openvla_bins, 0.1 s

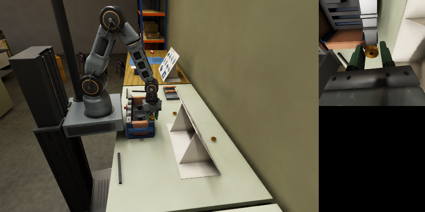R -42 61 959, -1 86 51, 97 -12 23, 37. Base. Camera 682, 2 -86 -51

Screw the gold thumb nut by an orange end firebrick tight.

128 128 128 128 103 113 100 128 128 128
